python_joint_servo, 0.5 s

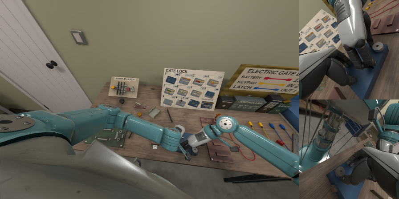R joints 58 33 -82 91 97 -68 -79, 347 -85 54, 0 0 -100, -60 80 0, 38, tips 14 20 124, 21 73 125, 4 74 125. L joints 44 18 -86 110 6 -87 79, 363 -3 49, 0 0 -100, -99 16 0, 39, tips 13 -19 124, 21 -73 125, 4 -73 125. Torso joints 426. Base. Camera 102 37 620, 60 30 -75, 45 -89 0
right.servo_j([1.007, 0.572, -1.427, 1.586, 1.696, -1.190, -1.378])
right.gripper.move(0.038)
right.move_thumb(0.014, 0.020, 0.124)
right.move_index(0.021, 0.073, 0.125)
right.move_middle(0.004, 0.074, 0.125)
left.servo_j([0.769, 0.313, -1.495, 1.917, 0.106, -1.512, 1.373])
left.gripper.move(0.039)
left.move_thumb(0.013, -0.019, 0.124)
left.move_index(0.021, -0.073, 0.125)
left.move_middle(0.004, -0.073, 0.125)
torso.move(0.426)
base.move(0.000, 0.000, 0.000)

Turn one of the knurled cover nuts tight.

right.servo_j([0.985, 0.614, -1.448, 1.700, 1.677, -1.224, -1.412])
right.gripper.move(0.027)
right.move_thumb(0.016, 0.021, 0.124)
left.servo_j([0.754, 0.313, -1.508, 1.888, 0.094, -1.485, 1.380])
left.gripper.move(0.038)
left.move_thumb(0.017, -0.021, 0.125)
left.move_index(0.021, -0.074, 0.125)
left.move_middle(0.004, -0.074, 0.125)
torso.move(0.425)
